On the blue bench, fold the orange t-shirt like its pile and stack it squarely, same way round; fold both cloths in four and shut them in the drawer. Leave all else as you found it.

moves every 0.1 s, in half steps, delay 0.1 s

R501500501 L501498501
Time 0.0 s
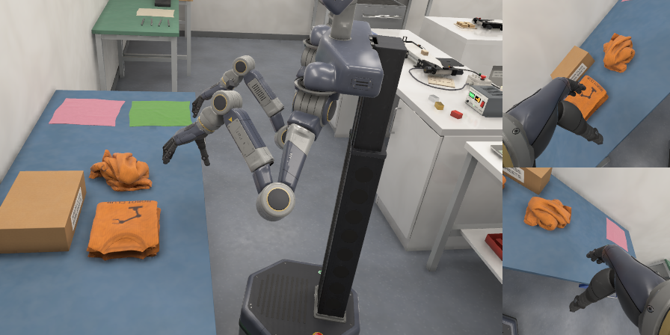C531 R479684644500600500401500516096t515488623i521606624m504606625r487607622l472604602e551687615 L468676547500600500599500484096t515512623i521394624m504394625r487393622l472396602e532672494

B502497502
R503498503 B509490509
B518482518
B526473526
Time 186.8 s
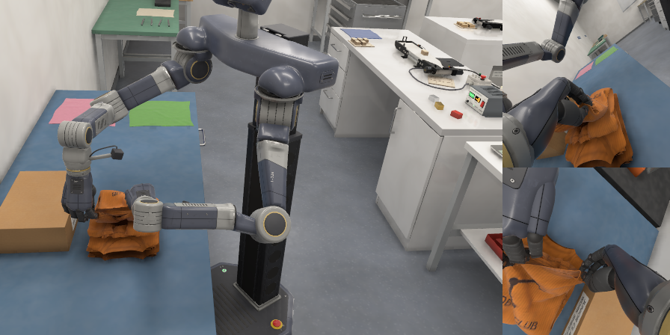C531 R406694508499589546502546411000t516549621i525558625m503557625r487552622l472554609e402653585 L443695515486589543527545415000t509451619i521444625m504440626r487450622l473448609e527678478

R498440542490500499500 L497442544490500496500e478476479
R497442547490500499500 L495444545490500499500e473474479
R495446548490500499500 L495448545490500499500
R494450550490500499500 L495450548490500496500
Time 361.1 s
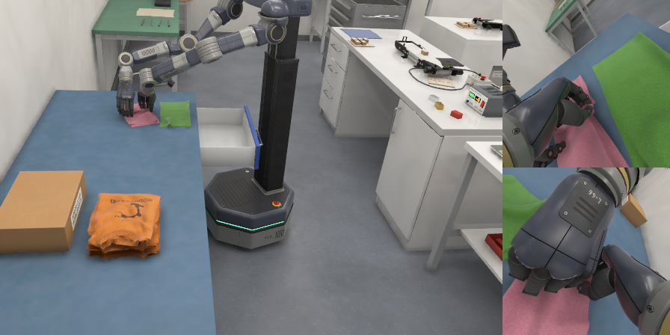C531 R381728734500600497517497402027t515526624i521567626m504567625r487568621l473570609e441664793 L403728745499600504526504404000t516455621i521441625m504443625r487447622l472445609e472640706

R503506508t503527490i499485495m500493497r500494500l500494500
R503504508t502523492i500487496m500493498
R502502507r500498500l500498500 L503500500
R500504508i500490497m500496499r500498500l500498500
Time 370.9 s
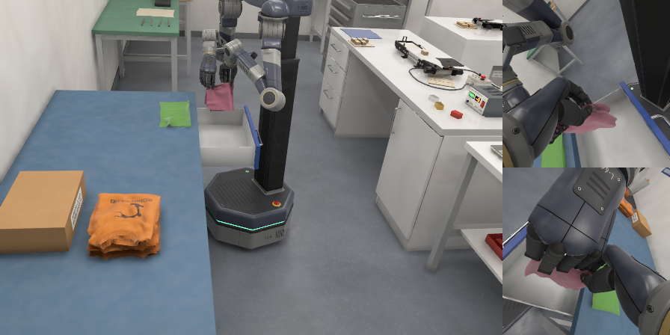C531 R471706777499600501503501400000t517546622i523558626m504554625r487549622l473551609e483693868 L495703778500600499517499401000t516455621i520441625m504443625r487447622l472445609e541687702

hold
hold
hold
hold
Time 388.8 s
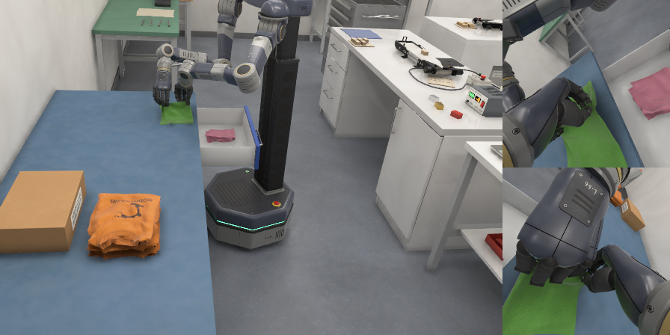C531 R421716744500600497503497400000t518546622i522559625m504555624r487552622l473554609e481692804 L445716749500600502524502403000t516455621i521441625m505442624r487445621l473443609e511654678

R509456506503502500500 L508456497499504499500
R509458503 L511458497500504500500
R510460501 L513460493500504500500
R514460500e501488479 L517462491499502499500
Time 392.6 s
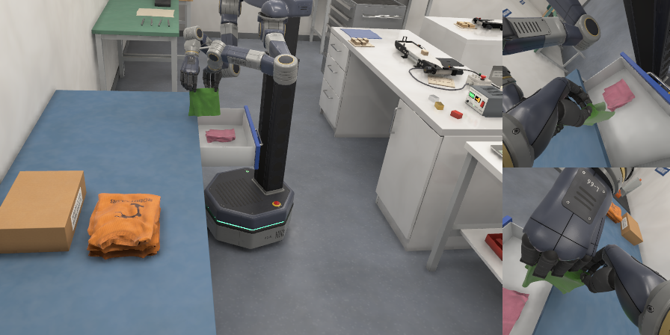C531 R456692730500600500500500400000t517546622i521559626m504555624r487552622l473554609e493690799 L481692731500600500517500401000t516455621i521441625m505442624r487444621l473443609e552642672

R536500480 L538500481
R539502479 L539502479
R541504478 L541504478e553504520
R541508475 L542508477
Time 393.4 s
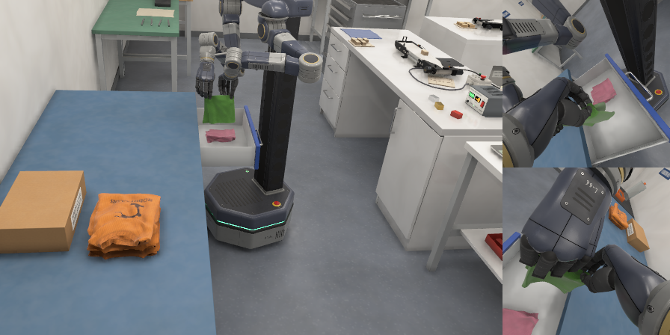C531 R474696718500600500500500400000t517546622i521559626m504555624r487552622l473554609e498690800 L498696720500600500517500401000t516455621i521441625m505442624r487444621l473443609e575642681

R524520481 L525520480
R518522484 L518522481
R514526486 L514528483
R511532486 L511532486
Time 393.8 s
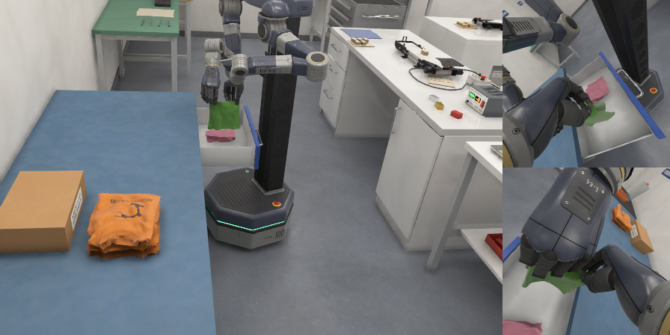C531 R479701714500600500500500400000t517546622i521559626m504555624r487552622l473554609e499690801 L503701715500600500517500401000t516455621i521441625m505442624r487444621l473443609e580643685

R508540486 L510538487
R508544489 L510544487e507522513
R506546491 L507546490
R504546493 L506546494
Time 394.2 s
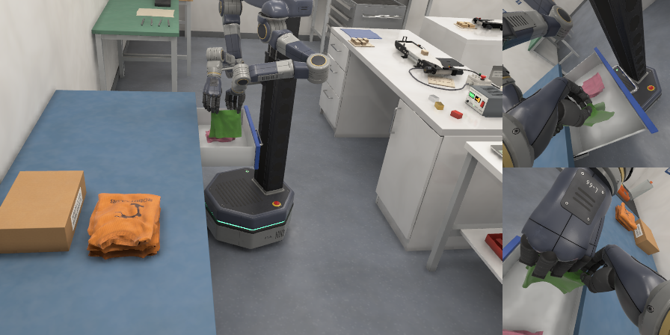C531 R481710710500600500500500400000t517546622i521559626m504555624r487552622l473554609e498691803 L505710711500600500517500401000t516455621i521441625m505442624r487444621l473443609e581647687

R503546497e504506513 L504546496499500499500
R501546501 L501544499
R500544503497500500500 L501544504497500500500
R500544503494500500500 L501544504494500500500
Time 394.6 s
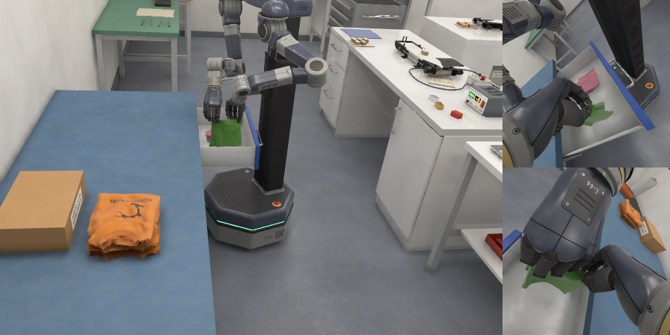C531 R481721709500600500500500400000t517546622i521559626m504555624r487552622l473554609e498693807 L506721710501600499517499401000t516455621i521441625m505442624r487444621l473443609e579651688

R500544506494500500500 L501542504494500500500
R500540508494500500500 L500540508494500500500
R499538516494500500500 L499538516493500499500e493522507
R498538523493500502500 L498536523493500499500
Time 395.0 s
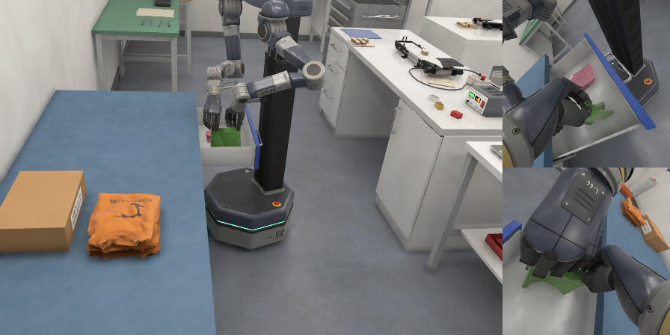C531 R481730710500600496500496400000t517546622i521559626m504555624r487552622l473554609e497695813 L506731711501600495517495402000t516455621i521441625m505442624r487444621l473443609e577655688

R496536530492502500500 L496536530494500500500
R496536533493500499500 L496534533494500500500
R496534533494500500500 L496532533493500499500
R496534533493500502500 L496532533493500499500
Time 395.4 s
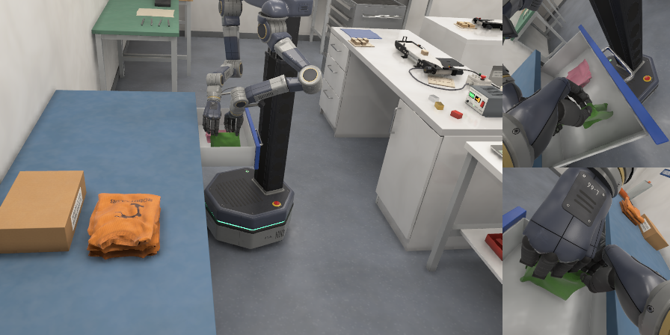C531 R480739716500600491500491400000t517546622i521559626m504555624r487552622l473554609e495698823 L505739717502600490517490402000t516455621i521441625m505442624r487444621l473443609e575659689

R496532533492500500500 L498532534493500499500
R498532534493500499500 L498532534493500499500
R496532535493500499500 L498530534493500499500e490524510
R496532535492500500500 L496530535493500499500
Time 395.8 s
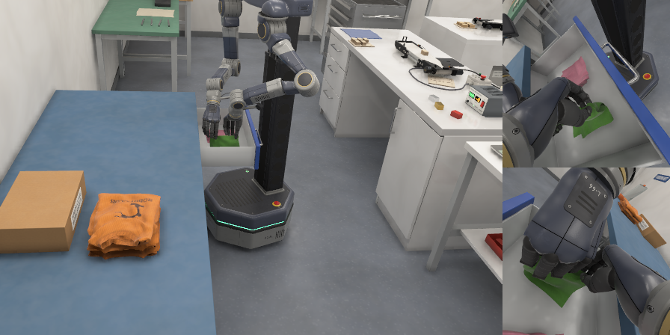C531 R479746723500599486500486401000t517546621i521559626m504555624r487552622l473554609e492699833 L504746724503599485517485403000t516455621i521441625m505442624r487444621l473443609e572664690

R496532535492500500500 L496530535492500500500
R498532534492500500500 L496530535490500499500
R496532533489500500500 L495530534490500499500
R495530534489500500500 L498530534490500499500
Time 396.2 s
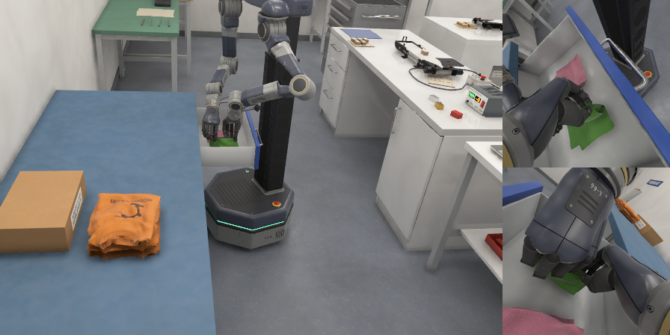C531 R479754730500598479500479402000t517546621i521559626m504555624r487552622l473554609e488699843 L503754731504598478516478404000t516455621i521441625m505442624r487444621l473443609e567670692

R495528534 L496528533e477520503
R498524531497500500500 L496524530497500500500e473510493
R499518521 L499516521r500501500e480506495
R499512516 L499510516
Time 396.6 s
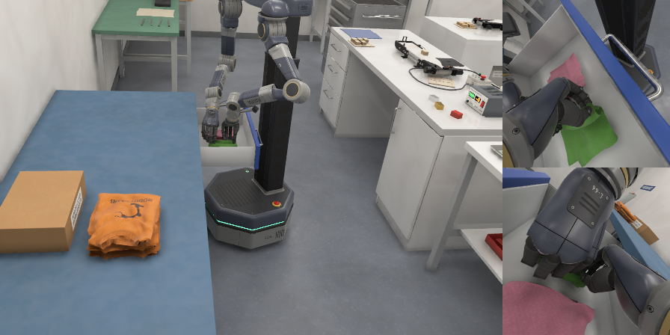C531 R478759736500597475500475403000t517546621i521559626m504555624r487552622l473554609e486698849 L502760737505597474516474405000t516455621i521441625m505442624r487444621l473443609e562673692

L500504508
hold
Li499514495
L501500501
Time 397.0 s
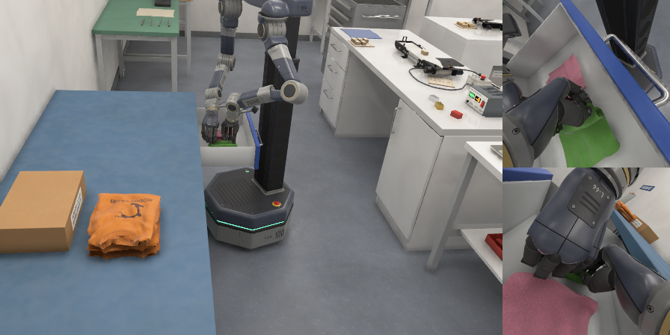C531 R477761738500597475500475403000t517546621i521559626m504555624r487552622l473554609e486698850 L502761739505597474516474405000t516455621i522441625m505442624r487445621l473443609e562674692

Lm500506498
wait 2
Lt502481491m500506497
R501496501 L501496501
R500492503 L501492501l500501500
R500486503 L501486501r500501500
R500480506 L500478506499500501500
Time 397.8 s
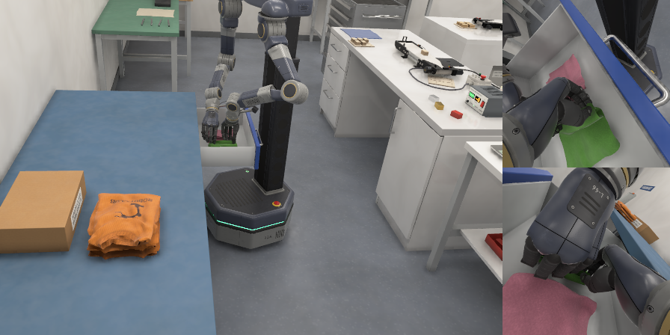C531 R477759738500597475500475403000t517546621i521559626m504555624r487552622l473554609e486698850 L502759739505597475516474405000t516455621i522440625m504443625r487445621l472444609e562673692

R500478508 L500478508
R500480511 L500480511
R499484513497500500500 L499486516
R499492516 L499492521
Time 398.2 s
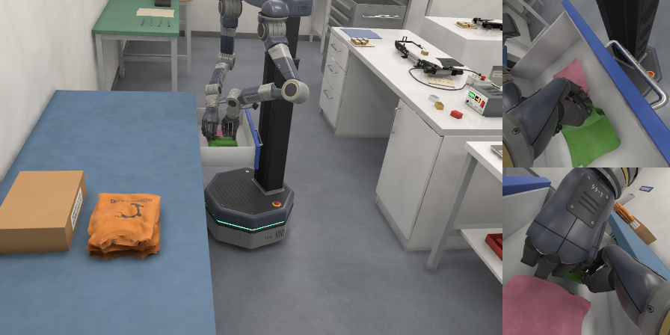C531 R477755739500597474500474403000t517546621i521559626m504555624r487552622l473554609e485698853 L502755740504596474516474405000t516455621i522440625m504443625r487446622l472444609e562673692

R499498518497500500500 L499498524497500500500
R499500518 L498500523
R500502514497500500500 L497502517497500500500
R500508506e489498506 L500508508
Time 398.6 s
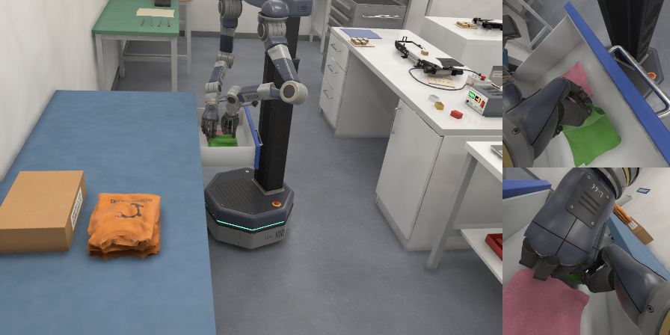C531 R477755743500596472500472404000t517546621i521559626m504555624r487552622l473554609e484697857 L501755745504596473517472405000t516455621i522440625m504443625r487446621l472444609e561675694

R500516500499500501500 L501514501
R503520494 L501520499497500500500
R501518493497500500500 L503520497
R503514494 L503514497
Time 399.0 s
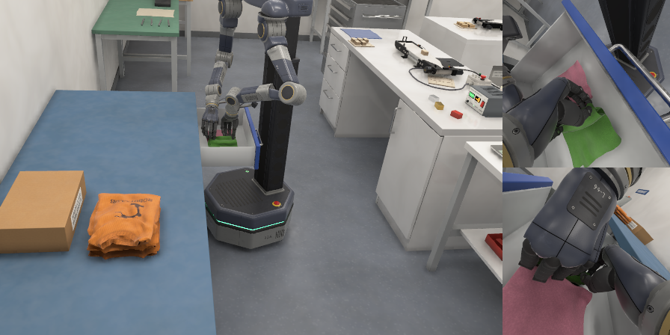C531 R477758742500596471500471404000t517546621i521559626m504555624r487552622l473554609e483697856 L501758745505596471516471406000t516455621i522440625m504443625r487446621l472444609e560677694

R501510496 L501508499
L500504500
hold
R501498501
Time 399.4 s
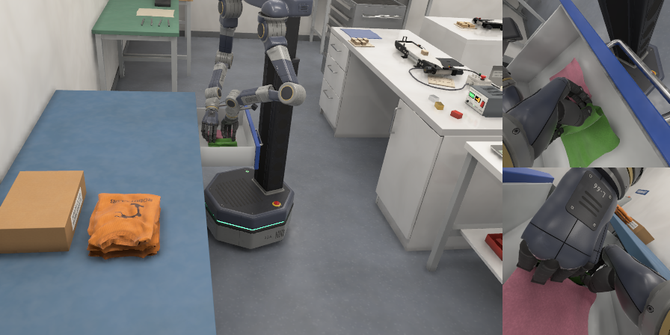C531 R477760741500596471500471404000t517546621i521559626m504555624r487552622l473554609e483697855 L501760744505596471516471406000t516455621i522440625m504443625r487446621l472444609e560677694

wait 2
R501500499 L501500499
R501500496 L503500494
R501500493 L503500491
R504500490 L503500489
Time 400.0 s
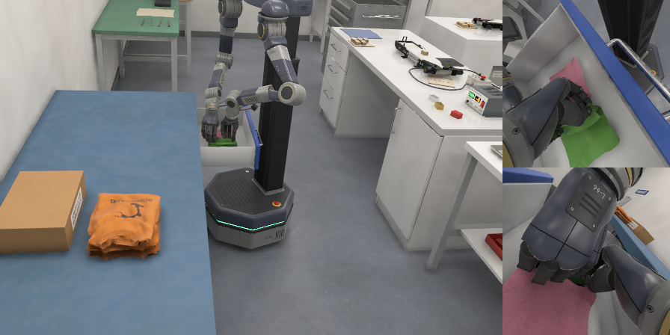C531 R477760740500596471500471404000t517546621i521559626m504555624r487552622l473554609e483698854 L501760743504596471516471406000t516455621i522440625m504443625r487446621l472444609e560676694

R503500489 L504500487
R503500489 L504500487499500499500
R503500491 L503500491
R501500496 L501500496
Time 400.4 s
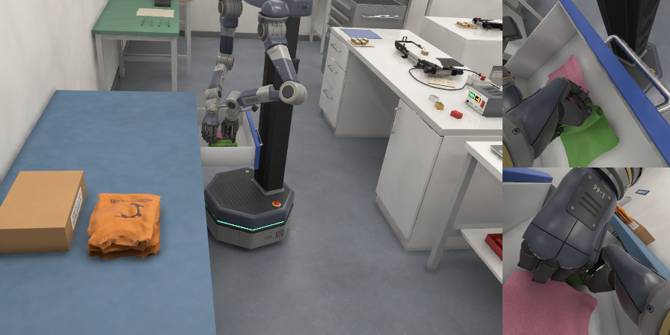C531 R478760737500596471500471404000t517546621i521559626m504555624r487552622l473554609e484698851 L502760740505595471516470406000t516455621i522440625m504443625r487446621l472444609e560675693

R501500499 L501500499
hold
hold
R500498503t501519491 Lt502483492
R499500504t500512494i499487495m500497498r500502500l499501500 L500498503t502484493i499513496m500505498
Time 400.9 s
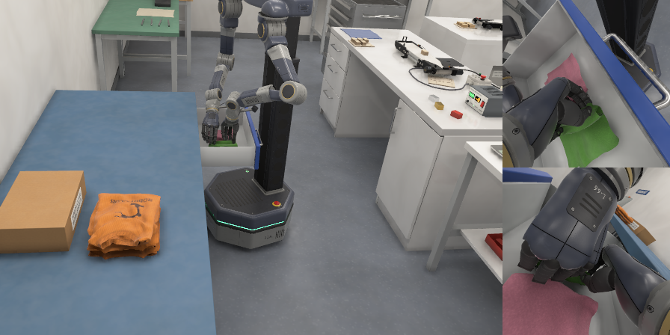C531 R478761737500596471500471404000t517546621i521559626m504555624r487552622l473554609e485698851 L502761740505595471516470406000t516455621i522440625m504443625r487446621l472444609e560675693

R500500506t499499500i500494498m500501500r500505500l499504500 L500498506t501490496i499510497m500504499r500499500l500499500
Rt498488503i500501500m500505501r500508500l499508500 L500500506t500503501i499503499m500499500r500495500l500495500
R500498503t498486503i500502500m500506501r500508500l501506500 L500500506t499511503i499499500m500497501r500493500l500494500
R499498504t498486503i500504500m500506501l500506500 Lt499513503i500497500m500496500r500493500l500493500
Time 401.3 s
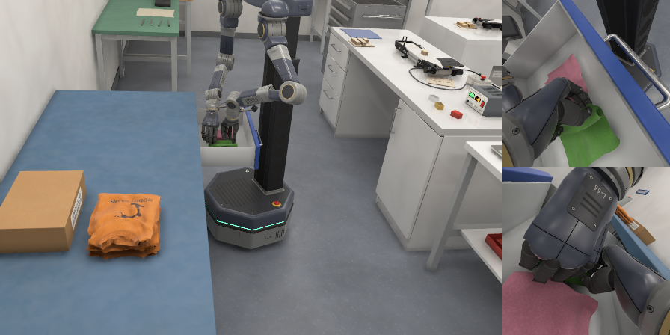C531 R477761737500596471500471404007t516537624i521559625m504559625r487559622l472561609e484698851 L501761740505595471516470406002t515459623i521442625m504442625r487442621l472440609e560675693

R500500506t499492501i500504500m500504500r500504500l500505500 L501498504501498501500t500513502i500495500m500495500r500495500l500494500
R501500504t500497500r500503500 L500498506t500506500i500497500m500497500
R501498504t500498499i500504500m500503500r500504500l500504500 L500500506500500500500t500504500i500496500m500496500r500496500l500496500
Lt500502500
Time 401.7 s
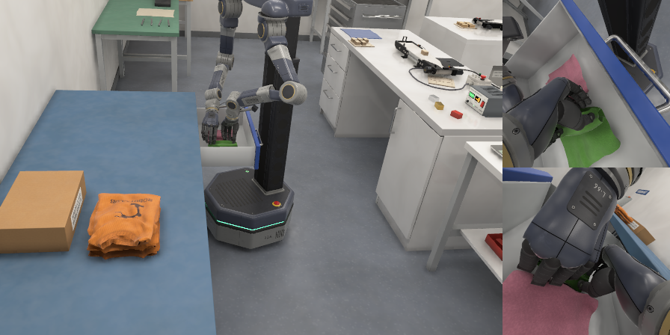C531 R477761738500596471500471404019t515530625i521563625m504563625r487564622l472566609e484698852 L501761741505596471517471406018t515470624i521437625m504437625r487437621l472434609e560675693

R500500503
R500500503t500499500
hold
hold
R501486504503500500500m500501500l500501500 L501486504503500500500t500501500m500499500l500499500
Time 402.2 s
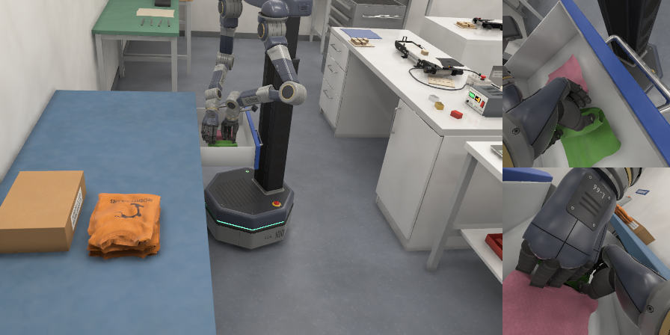C531 R477761738500596471500471404022t515528624i521566625m504565625r487566622l472568609e484698852 L501761741505596471517471406021t515471624i521435625m504435625r487434621l472433609e560675693

R502472507506500500500t500498500i500501500m500502500r500502500l500502500 L499470507506500500500t500502500i500499500m500498500r500498500l500498500e508492497
R502454510510500501500 L499454507510500501500e514486494
R500442514513500501500t500498500i500502500m500502500r500502500l500502500 L500442508511500503500t500502500i500498500m500498500l500498500
R499436516513500501500 L503438503511500503500
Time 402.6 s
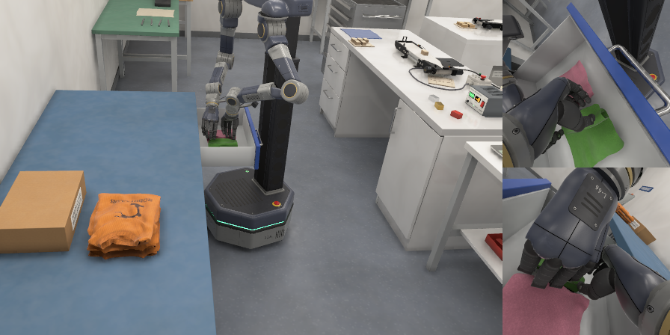C531 R477751741499597477500477403026t515527624i521567625m504567625r487568622l473569609e484698854 L501751743504597478517478404025t515473624i521434625m504433625r487432621l472431609e563672691

R496436516511500500500t500498500i500502500m500502500r500502500l500502500 L501438499513498501500t500502500i500498500m500498500r500498500l500498500
R496438518513500498500 L500438494513498501500m500499500
R495438520514500500500i500502500l500502500 L500438492511498503500t500502500i500498500m500498500l500498500e524472493
R495436520513500501500m500501500 L500440489511498503500m500499500e527474495
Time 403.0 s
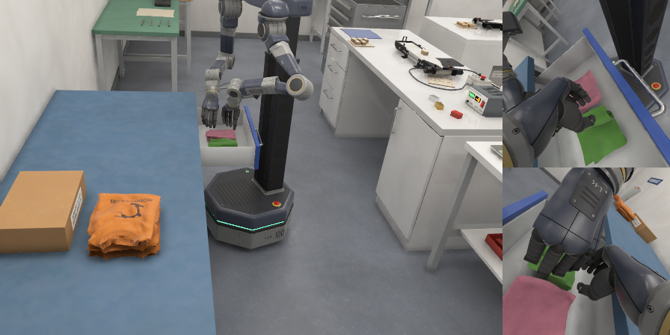C531 R476737745500599487500487401029t515525624i521569625m504569625r487569622l473571609e485698853 L501737742502599487519487403028t515475624i521431625m504431625r487431621l472429609e568665688

R495440520511500500500t500499500m500501500r500501500 L501442484511498503500r501499500
R495454517510500498500 L500454486510498501500
R495468511508500500500 L501470490506498500500r500499500
R497484506 L501484496
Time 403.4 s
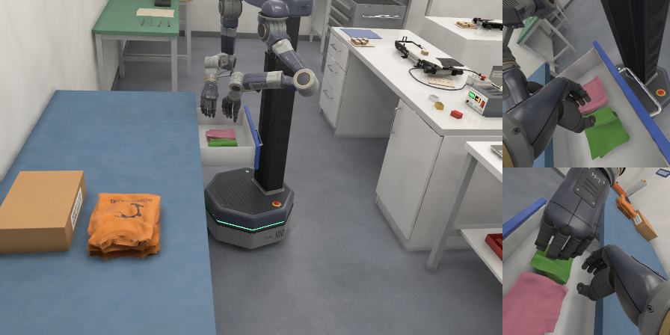C531 R475727748500600495499495400031t514524624i521570625m504570625r487570622l473572609e487698850 L501727739501600495520495402030t515476624i521431625m504430625r488430622l472428609e572660687

hold
L501500501500500500500
hold
hold
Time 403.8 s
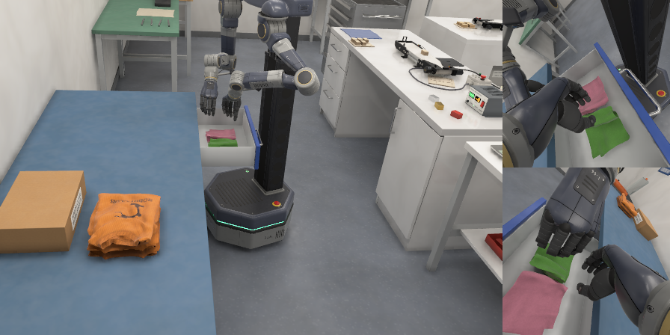C531 R474727748500600495500495400031t514524624i521570625m504570625r487570622l473572609e487698850 L501727738501600495520495402030t515476624i521431625m504430625r487429622l472428609e572659687

R503504497 L500506500
R504512490t501499500i500501500m500501500r500501500l500501500 L500512500501500501500t500501500i500499500m500499500l500499500
R505520483 L503520500503500500500
R508526477500498500500l500501500 L504526499503500500500t500502500i500498500m500498500r500499500l500498500
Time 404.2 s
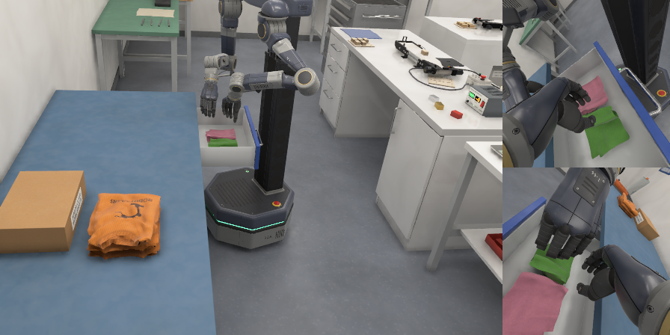C531 R475729746500600495500495400032t515524624i521570625m504570625r487571622l473573609e487699848 L501729738501600496520496402031t514476624i521430625m504430625r487429622l472427609e572660688

R509532473t500499500 L504532499i500499500
R509536473t500499500i500501500m500501500r500501500l500501500 L504538499503500500500i500499500r500498500
R509538476 L504540499504498501500e497506503
R508540477500498500500t500499500m500501500l500501500 L503538497t501501500i500499500m500499500l500499500e493498493
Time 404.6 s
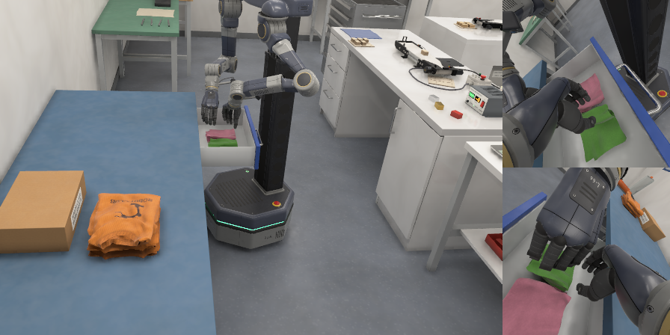C531 R477737740500600496500496400034t515523624i521571625m504571626r487572622l473574609e489699843 L502738737501600499521499402034t514478624i521429625m504428625r487428622l472426609e572662689

R507540481t500499500 L504540499503500503500e489502495
R505540486t500498500i500501500m500501500r500501500l500501500 L503542500504500501500t500502500i500499500m500499500r500499500l500498500e493512504
R505542489t500499500 L503542500503500500500i500499500e496518510
R506542491 L503542500503500500500t500501500e495520511
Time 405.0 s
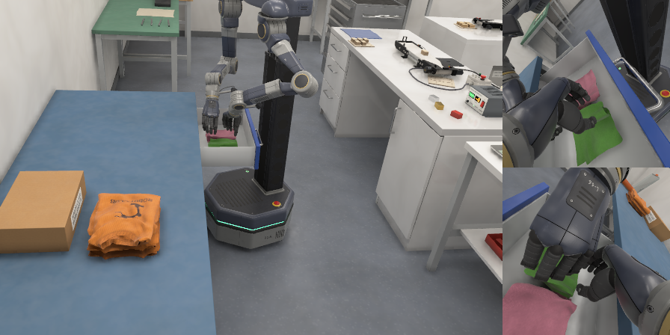C531 R478747736500600496501496400036t515521624i522572625m504572626r487573622l473575609e490700840 L502747737500600501521501402036t515479624i521428625m504427625r487427622l472424609e570664689

R504542496 L503542500e495520511
R503544497 L503542500501500501500
R503542497 L501542501
R503536500 L501538501501500501500
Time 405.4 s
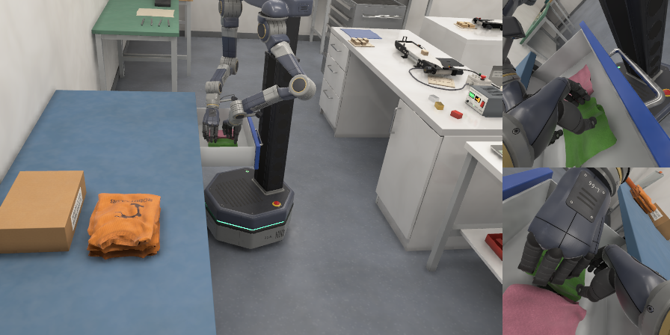C531 R479757734500600496501496400036t515521624i522572625m504572626r487573622l473575609e490700838 L503757736500600503521503402037t515479624i521427625m504427625r487426622l472424609e568668691

R501526501 L501528501
R501518501500500500500 L500518503
R501508501 L500508503
hold
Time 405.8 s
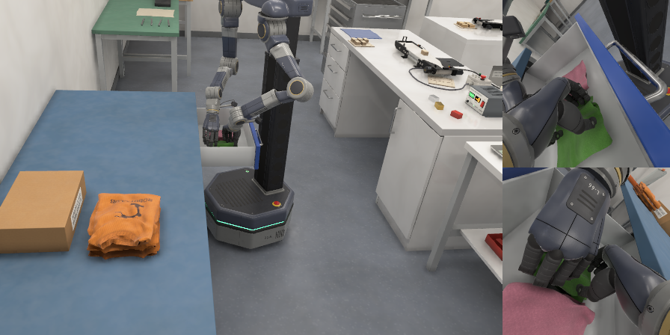C531 R479761734500600496502496400036t515521624i522572625m504572626r487573622l473575609e490700837 L503762736499600504521504402037t515479624i521427625m504427625r487426622l472424609e567670693

R500500503
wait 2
L501500501
R501500501 L501502501
L501504501
R501500501 L500504503
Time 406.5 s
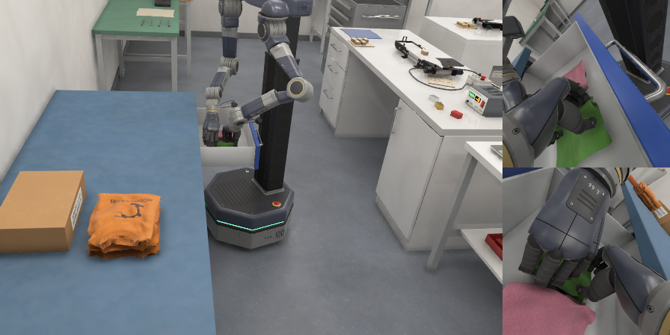C531 R479762734500600496501496400036t515521624i522572625m504572626r487573622l473575609e490700837 L503762736499600504521504402037t515479624i521427625m504427625r487426622l472424609e567671693

R500500503
R500500503t500498500i499502500m500502500r500501500l500502500 L501502501t500503500i500497500m500497500r500497500l500498500
R500500500 L501502499t500504500
R501502496t500497500i500503500m500503500r500503500l500503500 L501502496t500505500i500496500m500496500r500496500l500496500
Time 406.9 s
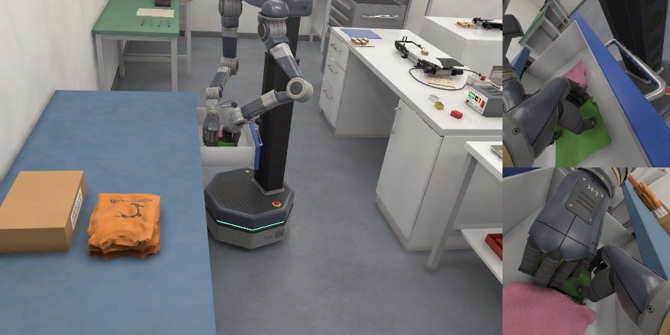C531 R479762734500600496502496400039t515520624i521574626m504574626r487574622l473576609e490700837 L503763736499600504521504402040t515481624i521425625m504425625r487424622l472423609e567671693

R501500493 L503502494t500507500i500497500m500496500r500497500l500496500
R501500496t500497501i500502500m500502500r500503500l500503500 L503502491t501507500i500497500m500496500r500497500l500496500
R501500496 L503502491t501509500i500496500m500496500r500496500l500496500
R503502494t500497500i500503500m500502500r500503500l500503500 L503502491t501508500i500496500m500497500
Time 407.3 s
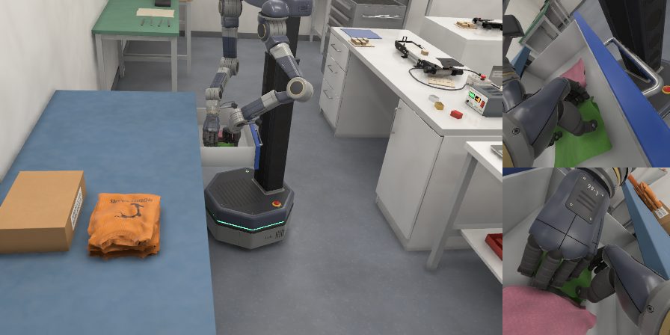C531 R479763732500600496502496400044t515517625i521576626m504576626r487577622l473579609e491700835 L503763734499600503521504402050t515486624i521421625m504420625r487420622l472418609e567670693

R503502494i500502500 L503502491t501509500i500495500m500496500r500495500l501496500
R501502496 L503502491t501508500
R500502497
R500502500
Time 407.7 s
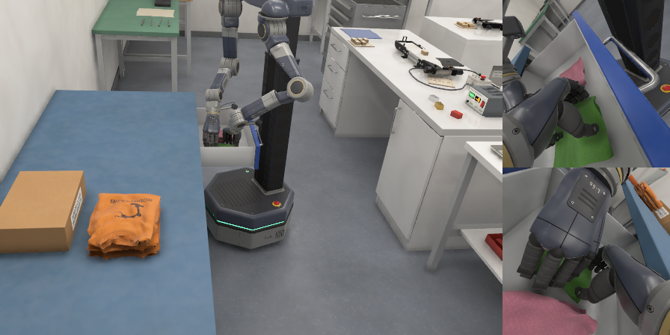C531 R479763731500600496501496400047t515516624i521578625m504578626r487579622l473581609e491699834 L503763733499600503521503402062t515494624i521416625m504417625r487416622l473414609e567670692

Lt501502500
Lt501500500
Lt501499500
hold
R500498503 Lt501498501
R500488503 L503492500t501498501
R500478503r500499500l499499500 L501480501r500501500l500501500
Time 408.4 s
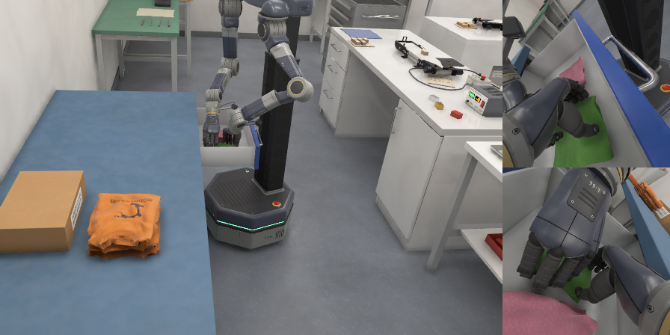C531 R479762731500600496501496400048t515515624i521578625m504578626r487579622l473581609e491700834 L503762732499600503521503402061t515493625i521416625m504417625r487416622l473414609e567670692

R501466501 L500468503t500493500i500503500m500502500r500506500l500506500
R501458504t500501500i500499500m500499500r500496500l500497500 L500460506t500485499i499508500m501504500
R500460514t500506500i500497500m500498500r500493500l500494500 L500460514t501476497i499512499m501506499
R496464524t500503500m500497500r500498500l500498500 L498464526t500498500i500503500m500504500e506492497
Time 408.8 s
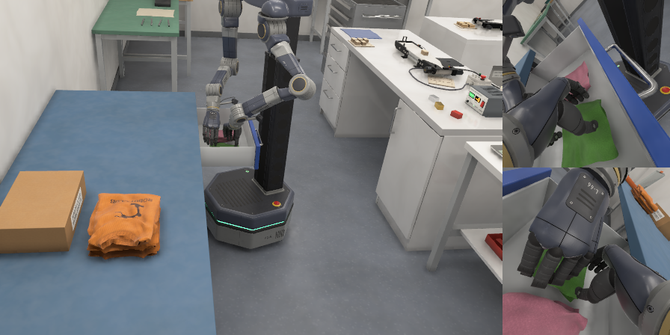C531 R479754732500600496501496400046t515517624i521577626m504577626r487575622l473578609e490700836 L503755734499600503521504402042t516479624i521424625m504420625r487421622l473420610e569665690

R492468537t500508499i500496499m500497499 L494468538
R491474547t500501500i500498500m500498500r500501500l500501500 L492472548t499509501i500498501m500502501r500502500l500501500
R492482543t500503500i500498500m500499500 L494480544
R495488531t500498500i500500501 L498488534i500501500
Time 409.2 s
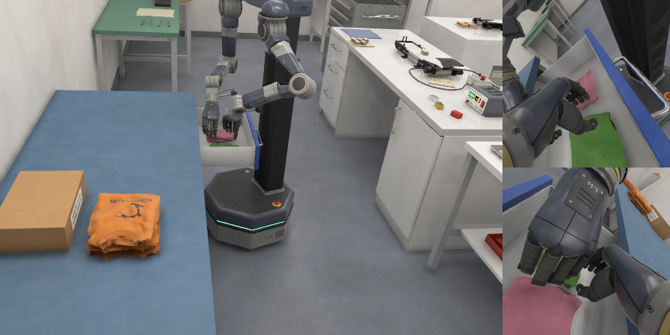C531 R477748741500600496501496400038t515521624i521574625m504574625r487575622l472577609e488699845 L502749742499600503521503402044t515483624i521423626m504423626r487423622l473421609e568665689

R497494517t500498500 L499494518
Ri500501500
hold
hold
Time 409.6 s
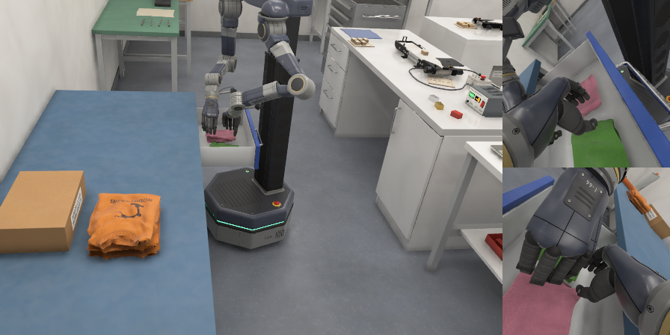C531 R477748743500600496501496400040t515520624i521574626m504574625r487575622l472577609e488699847 L501748744499600503521504402044t515483624i521424625m504424626r487423622l473421609e567666689

hold
R499500513 L501492499
R498500523500498500500i500499500l500499500 L501482496
R498502534t500501500m500499500 L503472491500498500500e513486498
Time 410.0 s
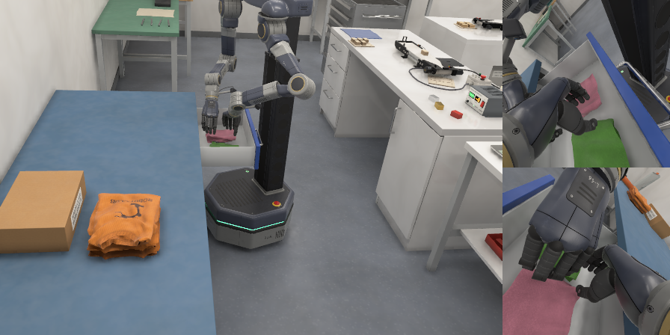C531 R477748745500600496502496400040t515520624i521574625m504574625r487575622l472577609e487699849 L502746744499600504521504402044t515483624i521424625m504424626r487423622l473421609e568665688

R495504545t500500501r500499500l500498500 L503462486e518482498
R497508547t500504500i500497500m500498500 L502456480500498500500
R496512541t500501500i500499500m500499500r500498500 L502454477500496500500
R498512526t500501500 L502456474500496500500
